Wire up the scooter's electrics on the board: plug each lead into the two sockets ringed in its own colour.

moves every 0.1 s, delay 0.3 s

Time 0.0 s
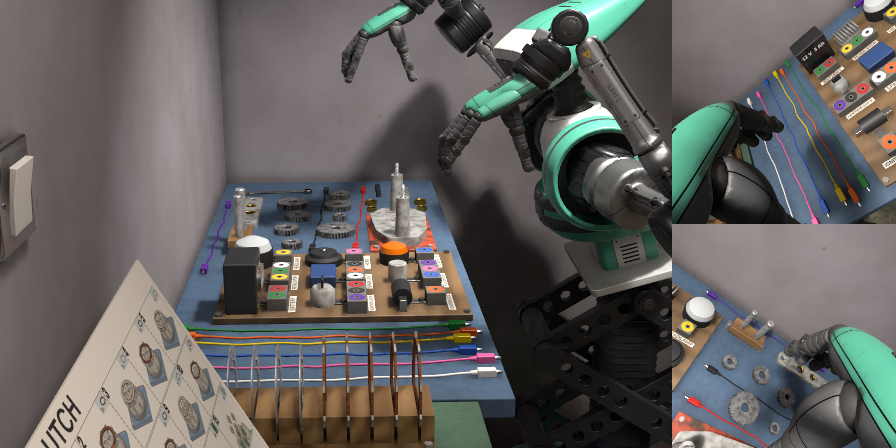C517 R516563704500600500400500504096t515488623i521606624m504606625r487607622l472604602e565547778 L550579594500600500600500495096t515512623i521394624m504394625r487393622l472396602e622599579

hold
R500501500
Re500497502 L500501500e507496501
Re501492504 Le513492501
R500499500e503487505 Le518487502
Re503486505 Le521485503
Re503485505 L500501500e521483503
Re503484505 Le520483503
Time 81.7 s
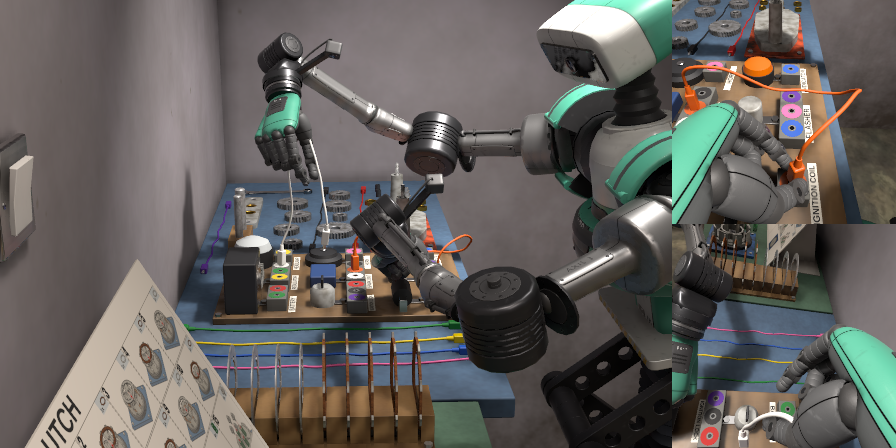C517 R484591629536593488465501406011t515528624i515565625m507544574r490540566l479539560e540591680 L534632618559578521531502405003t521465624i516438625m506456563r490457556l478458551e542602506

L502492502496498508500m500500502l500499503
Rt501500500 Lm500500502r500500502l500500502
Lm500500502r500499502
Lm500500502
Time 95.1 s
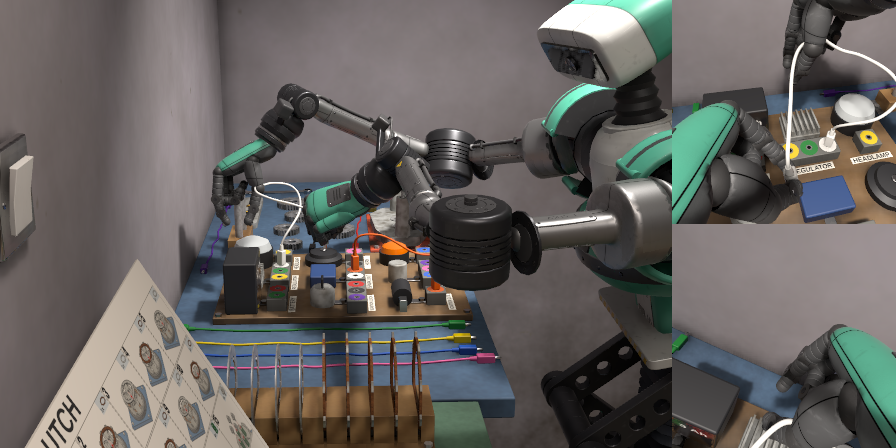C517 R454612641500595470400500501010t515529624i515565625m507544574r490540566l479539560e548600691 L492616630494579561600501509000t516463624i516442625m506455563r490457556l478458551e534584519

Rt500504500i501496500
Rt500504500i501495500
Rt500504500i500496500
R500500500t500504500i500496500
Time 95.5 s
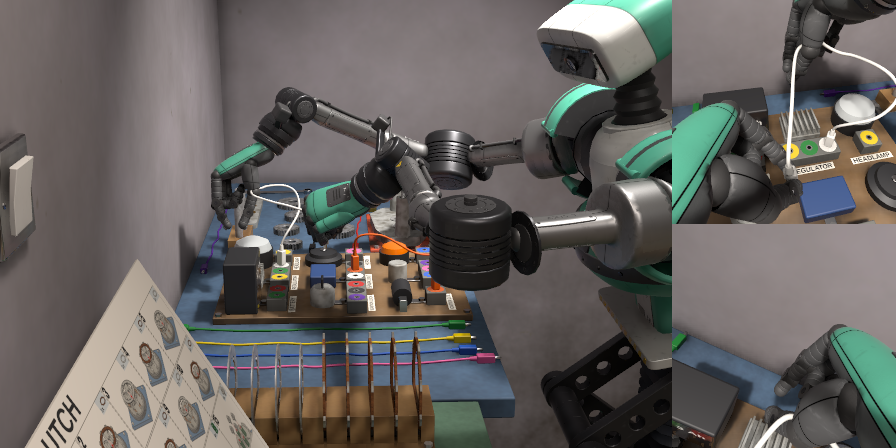C517 R453614641500595470400500501001t515535624i516559625m507544574r490540566l479539560e548600690 L492616630494579561600501509000t516463624i516441625m506455563r490457556l478458551e534584519

Rt500496500i500503500
Rt500488500i499510500
Rt500480499i499516500
Rt500476498i499518500
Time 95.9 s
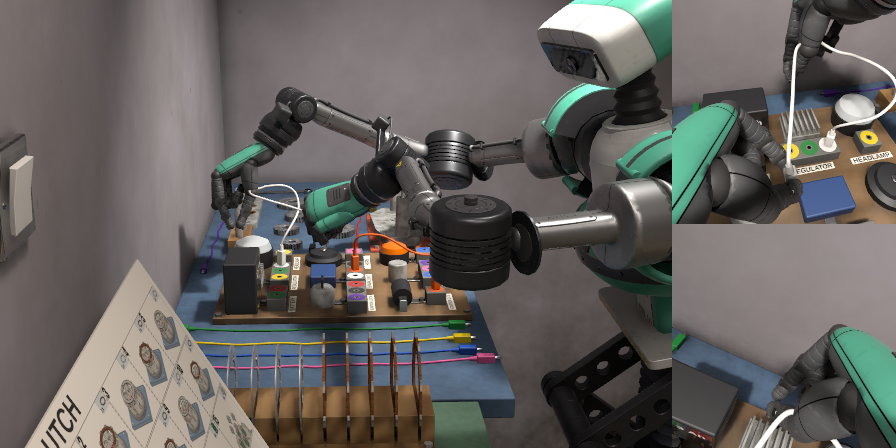C517 R453614641500595470400500501000t515539624i516555626m507544574r490540566l479539560e548600690 L492616630494579561600501509000t516463624i516441625m506455563r490457556l478458551e534584519

Rt500473497i499518500
Rt500473497i500517500
Rt500473496i500517500
Rt500476496i500517500
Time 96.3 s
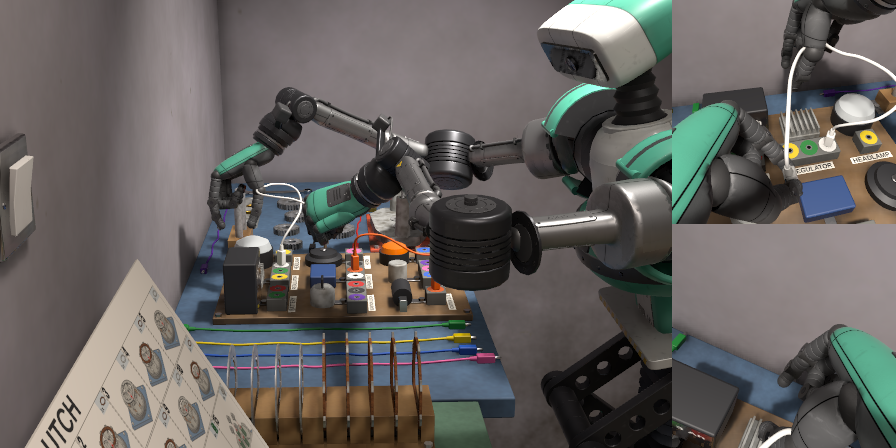C517 R453614641500595470400500501028t515516623i515573626m507544574r490540566l479539560e548600690 L492616630494579561600501509000t516463624i516441625m506455563r490457556l478458551e534584519

hold
Rt500493499
Rt500500501
Rt500505502
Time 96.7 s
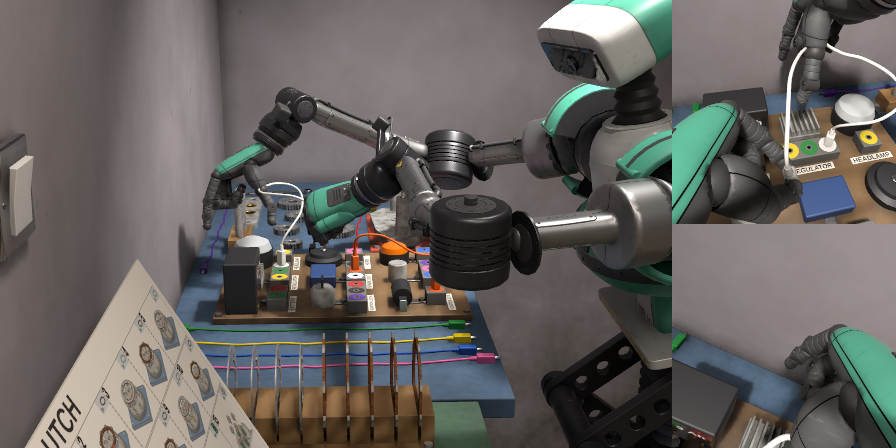C517 R453614641500595470400501501072t515483619i515597626m507544574r490540566l479539560e548600690 L492616630494579561600501509000t516463624i516441625m506455563r490457556l478458551e534584519

Rt500509503
Rt500510503
Rt500508502 Lt499489497i502514495
Rt500505501
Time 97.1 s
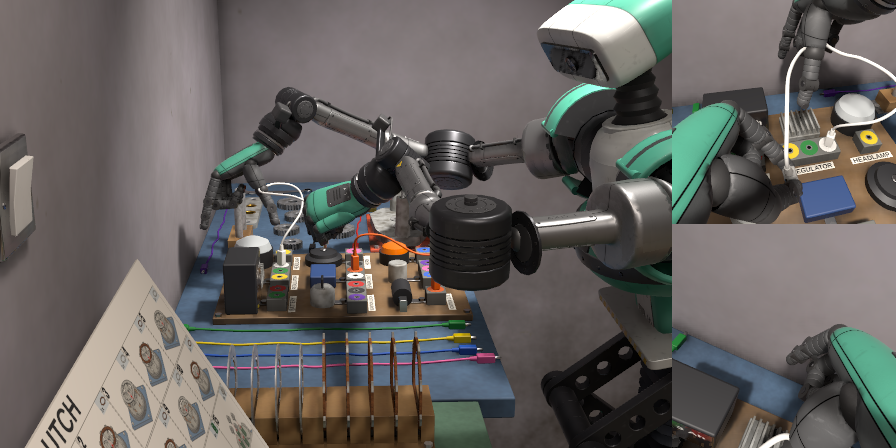C517 R453614641500595470400501501074t515482620i515599626m507544574r490540566l479539560e548600690 L492616630494579561600501509000t516463624i516441625m506455563r490457556l478458551e534584519

R503500500500498500500t500511502i500495500
R507500501499493500500t500516502i500490500 L500499500498501499500
R514501502499487500500t499516501i500490500 L501499501497502499500
R522502503499483500500t499512500i500490499 L503499502496502499500t502487496
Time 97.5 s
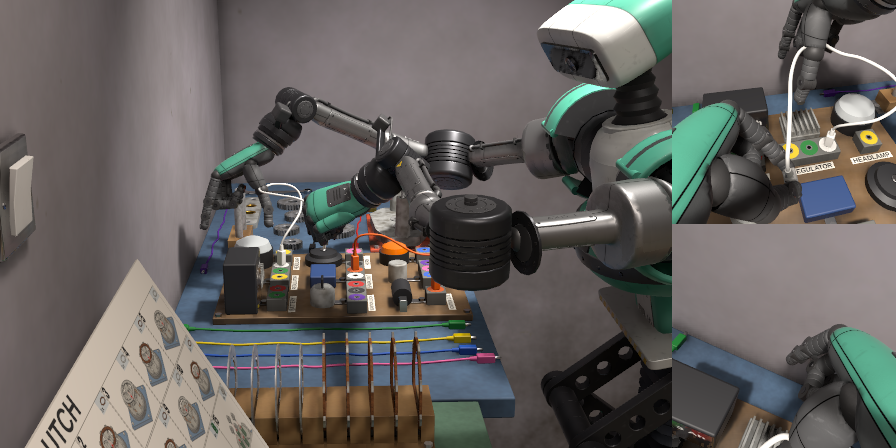C517 R453614641500595470400501501065t515491623i515599626m507544574r490540566l479539560e548600690 L492616630494579561600501509001t514464624i516442625m506455563r490457556l478458551e534584519

R524503502499481500500t500509500i500490500 L507501503496502499500
R519503502498481500500t500510500i500489500 L509501505496502500500
R517504502498481500500t500510500i500488500 L512503506496502500500
R520505503498481499500t500509500i500488500 L513504506496501500500
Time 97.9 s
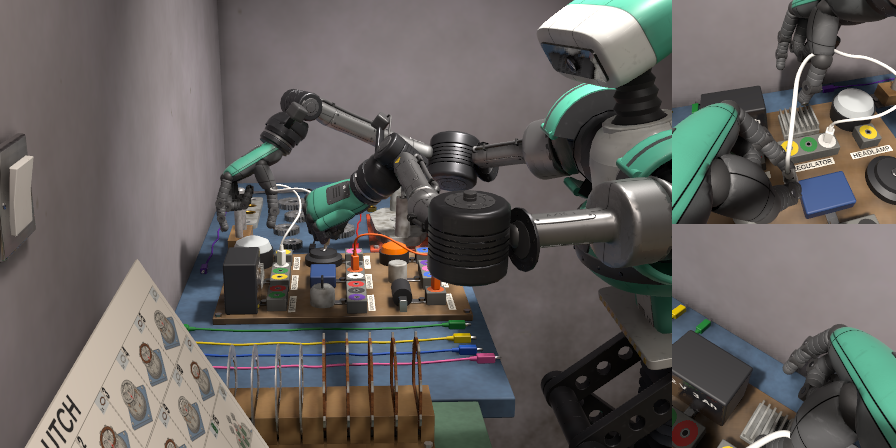C517 R458614641505595469401501485041t515509624i515586626m507544574r490540566l479539560e551602693 L492616630496581558600500507001t514464624i516442625m506455563r490457556l478458551e534583520

R521506503498481499500t500509500i500489500 L514506506496501499500e498495508
R517504502498481498500t500508500i500494500e502500502 L514507507497502499500
R516505502498481498500t500504500i500496500 L513509507497502500500
R518506502499480499500t500500499i500497500 L511511506496502500500
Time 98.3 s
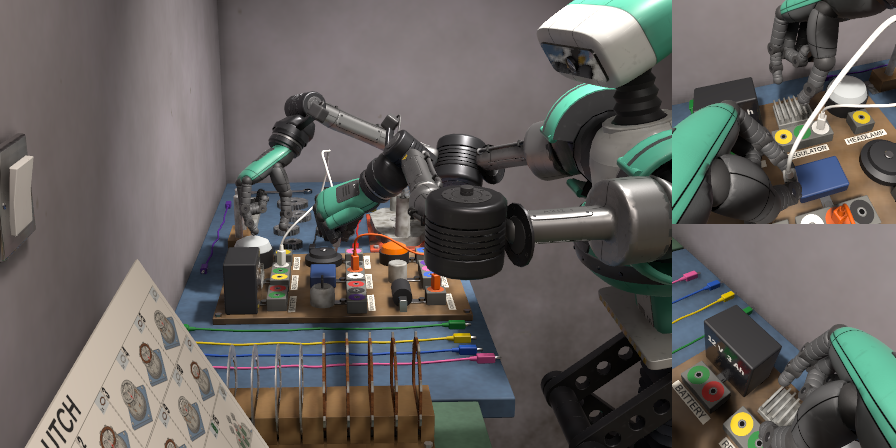C517 R468616642515594470410500457020t515522625i515570626m507544574r490540566l479539560e554604696 L497618632498585553600500504001t514464624i516442625m506455563r490457556l478458551e533582522

R521509503499482499500t501506498i501493498m500500499r500500499l500500499 L509513505496502500500
R519508503499484499500t500502500i500500499m499500500 L507513503497502499500
R514506502500487499500i500502500 L504512502498501499500
R508503500500490499500m500500501 L502510501498501500500
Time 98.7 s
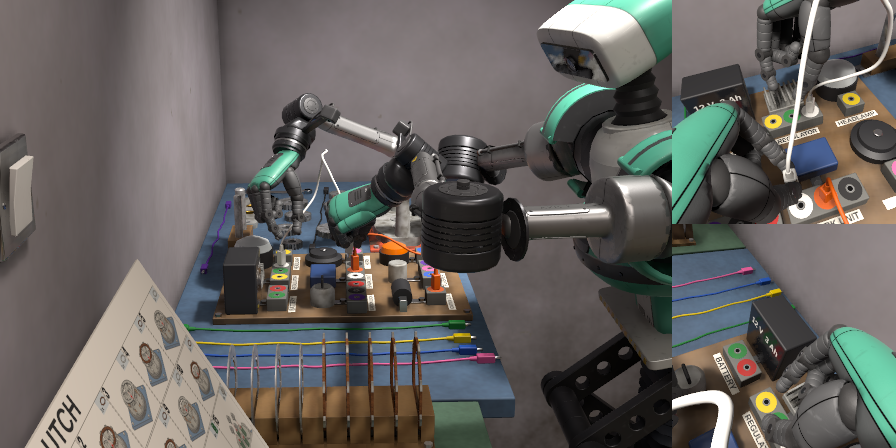C517 R474618643523593472422500437012t515527624i515565626m507544574r490540566l479539560e555604696 L502621634499587549600500502001t514464624i516442625m506455563r490457556l478458551e533581526

R504501499500494499500r500500501l500500501 L500507500
hold
hold
L501499500
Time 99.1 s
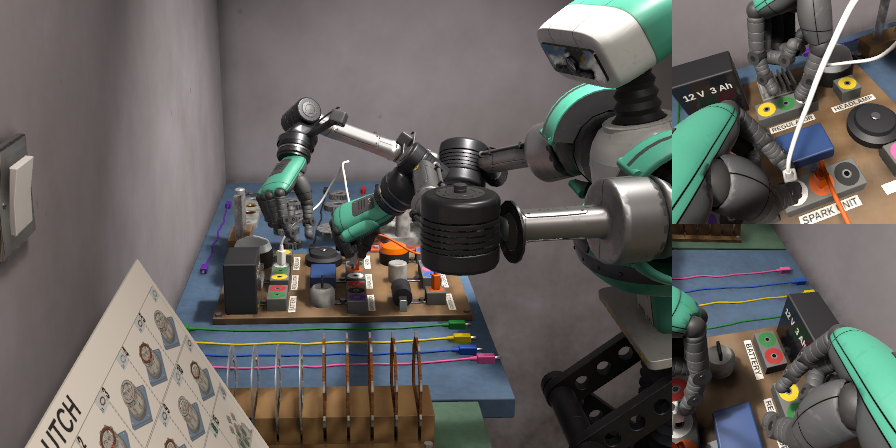C517 R481621644529593477437501423010t515529624i516564625m506544574r490540566l478539559e555606696 L503627635501589546600499500001t514464624i516442625m506455563r490457556l478458551e532583528

Lt503487496i502512496
hold
hold
hold
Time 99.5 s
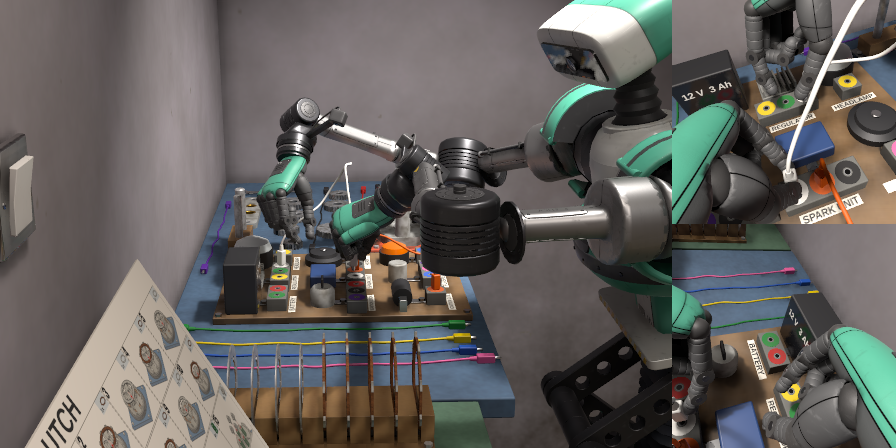C517 R481621644530593477437501422010t515529624i516564625m506544575r490540566l478539560e555606696 L503627635501589546600499500001t514464624i516442625m506455563r490457556l478458551e532584528

L500501500498500498500
L500504501497500496500
L500505501
L500505500
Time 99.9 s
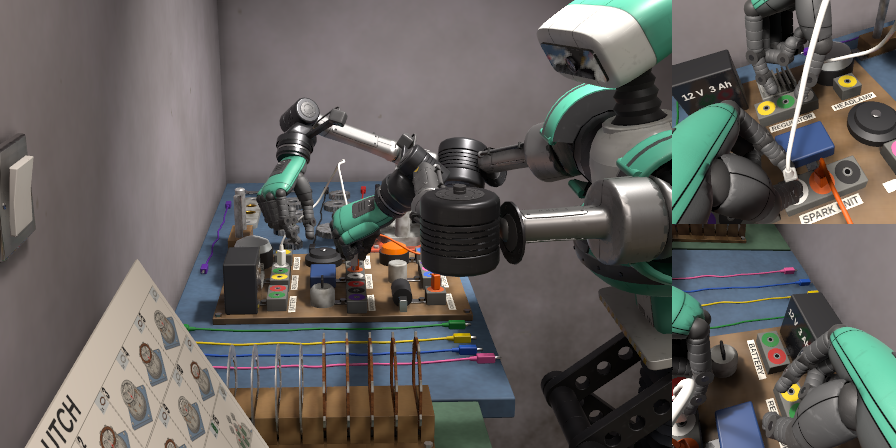C517 R481621644530593477437501422010t515529624i516564625m506544575r490540566l478539560e555606696 L504627635501589546600499500001t515464624i516442625m506455563r490457556l478458551e532584528

L501506500
L501506500
L501505500
hold
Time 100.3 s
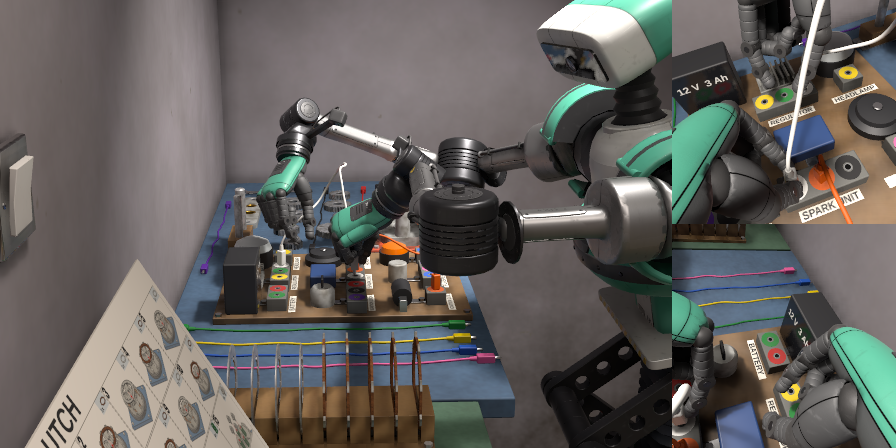C517 R481621644530593477437501422010t515529624i516564625m506544575r490540566l478539560e555606696 L504629635504590543600496500001t515464624i516442625m506455563r490457556l478458551e532584529

hold
hold
L501507499501500500500t501480492i504519492m500500501
L501511499502501500500t502472488i505527487e501504496
L500512499502507500500t502472487i504528486e502504491
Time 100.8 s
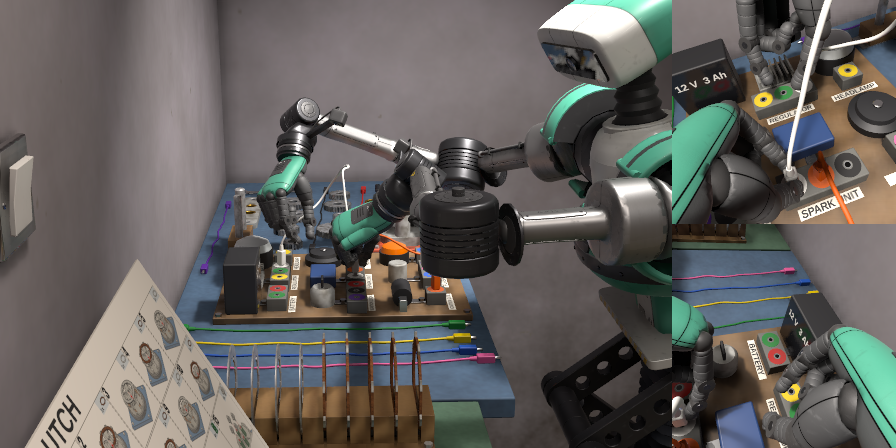C517 R481621644530593477437501422010t515529624i516564625m506544575r490540566l478539560e555606696 L504630635504590544600496500000t516464624i516442625m506455563r490457556l478458551e532585529

L499512499500514500500e502503489
L498513500499519499500m500500499e502504488
L499512500499521499500e502503490
L499513500499521499500
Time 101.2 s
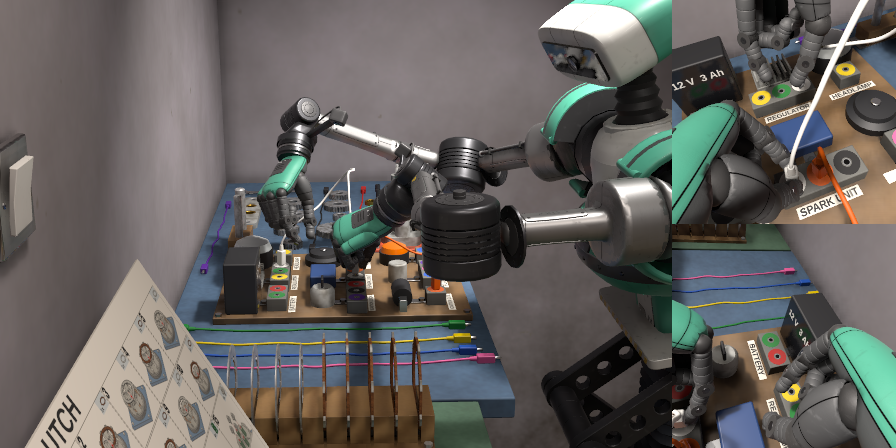C517 R481621644530593477437501422010t515529624i516564625m506544575r490540566l478539560e555605696 L504632635505589546600497496000t516463624i517442625m506455563r490457556l478458551e533585527

L499514500499519499500
L500514500499512499500
hold
L502513501498502499500
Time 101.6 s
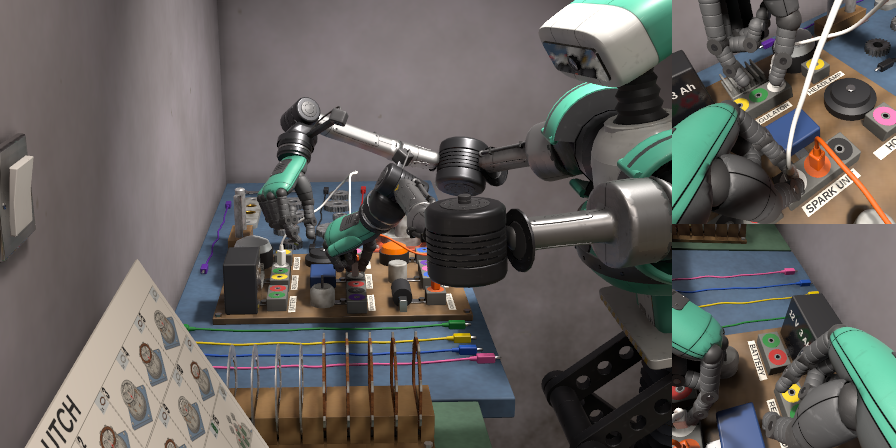C517 R481621644530593477437501422010t515529624i516564625m506544575r490540566l478539560e555605696 L504633635516589543595497470000t518463624i516443625m506455563r490457556l478458551e534585523

hold
hold
hold
hold
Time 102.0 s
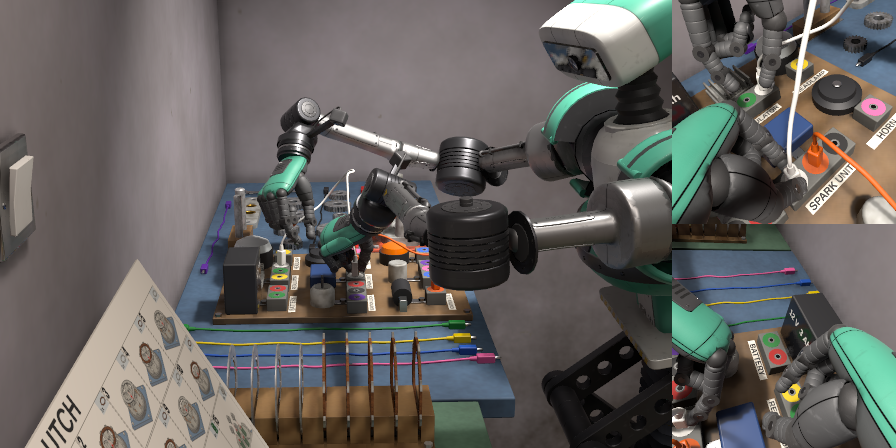C517 R481621644530593477437501422010t515529624i516564625m506544575r490540566l478539560e555605696 L503633635520589542591498460000t520463624i516443625m506455563r490457556l478458551e534586522

L502512500t499473488i505525488
L501508500499500499500t499486495i502513495
L500503500t500501500i500501500
R499500501 L500501500500500500500i500499500
L500499500500500500500t500501500i500499500
R500498500 L499491497t500501500i500498500
R501495500t500497500i499504500 L498481492t499502500i499497500
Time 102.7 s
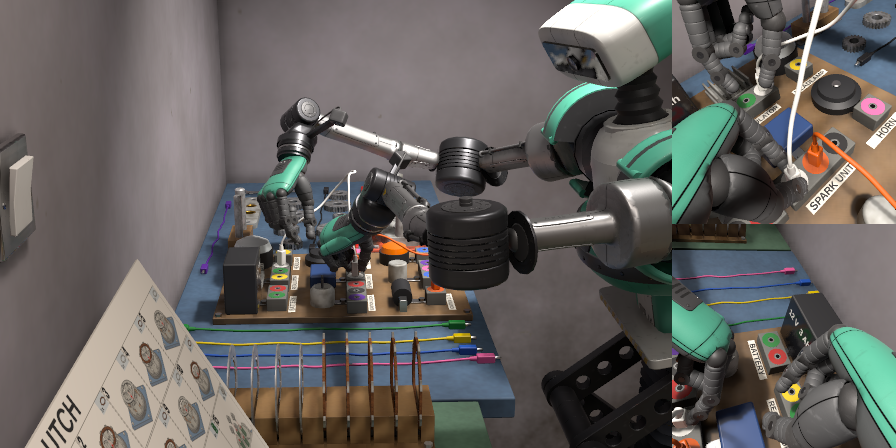C517 R481621644530593477437501422010t515529624i516564625m506544575r490540566l478539560e555605696 L503633635521589541591498459000t521464624i516443625m506455563r490457556l478458551e534586521

R501491500t500496500i499505500 L504472484497502501500t497506500i499494500m500500502r500500503l500500502e503481487
R501487500500501500500 L511467477494505503500t495505499i499496500m500501507r500500504l500501503e505475483
R500483499i500502500 L516460472492508504500t496503500i500497500m500501505r500501504l501503504e508472479
R501479499500501500500 L516456469491510505500m500501507r500501503l501502505e510473479
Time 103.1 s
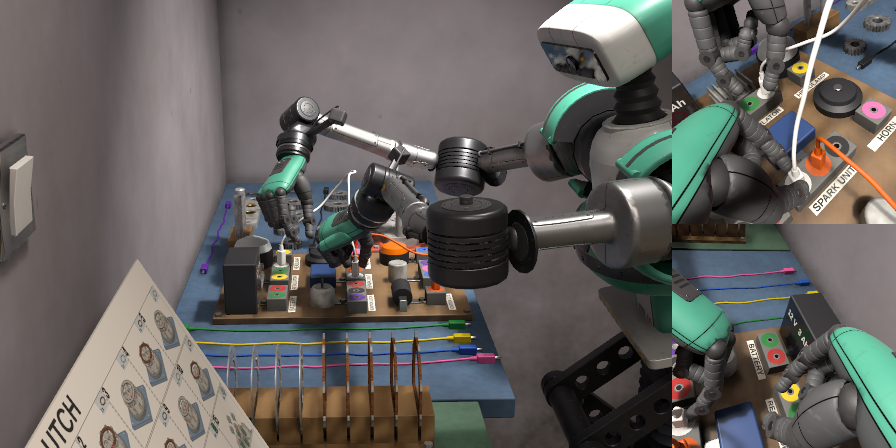C517 R481621644530593477437501422010t515529624i516564625m506544575r490540566l478539560e555605696 L503631634521589541591498459004t521467625i516441625m506455563r490457556l478458551e534584520

R501477499500501501500 L512454467489511506500t499500500m500500505r500503504l500500503e512473478
R502476499500502500500 L507456466488512507500t499500500m500500505r500502504l500499503e512475482
R502476498500502500500 L499460468488513508500r500501503l501500502e511477487
R502477497 L492466471488514509500r500500502l501500501e508483492
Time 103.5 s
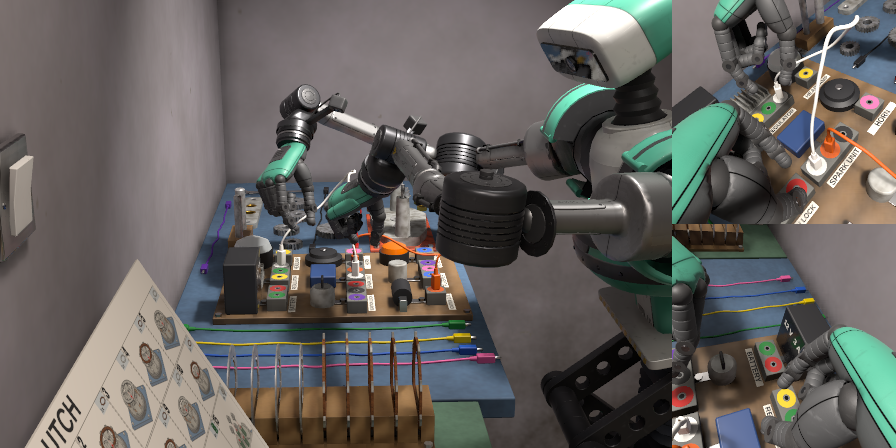C517 R481615644530593477437501423016t515525624i515569625m506544575r490540566l478539560e553603696 L507617625519592533588498453011t516472624i515435625m506456568r490458560l478461555e537574512

R502478496500501500500 L483473475488514509500l500501501
R502478496500502500500 L477480478488513510500r500500501
R503477496500502500500 L471487482489513511500l500500501
R504478495500502500500 L467492485489513511500
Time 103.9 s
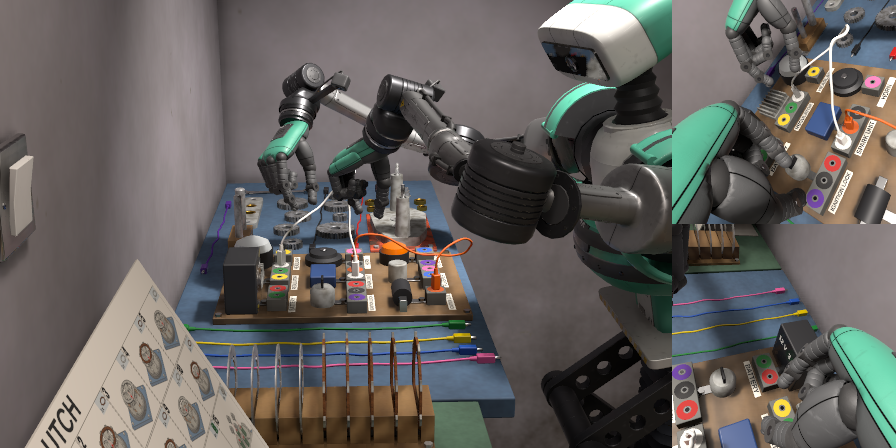C517 R482604643528593476435501424016t515525624i515569625m506544575r490540566l478539560e552599696 L508599610511598513578499437011t515472624i515435625m507457574r490460565l479460559e541565506

R505478493500503500500 L462499487490513511500
R505479492500503500500 L458504490491513512500e495503509
R506480490500503500500 L456510493492514513500e495503509
R508482488500503500500 L454512494492514514500
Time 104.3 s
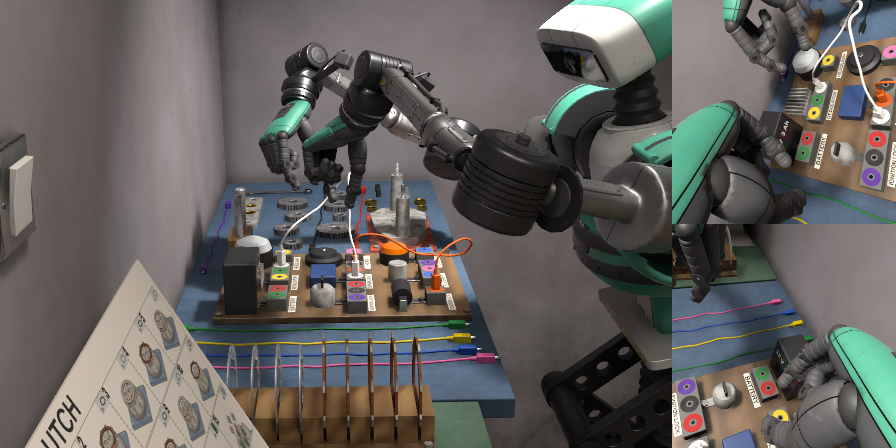C517 R482597641528593476433501426016t515525624i515569625m506544575r490540566l478539560e550596695 L498593602500600498567499426011t515472624i515435625m507457574r490460566l478461560e541563507

R510486485500504500500 L454517496493513514500
R511488483500504500500 L454520498493513514500
R511494482500504500500 L455524499494513515500
R512498481500504500500 L456526500495513515500
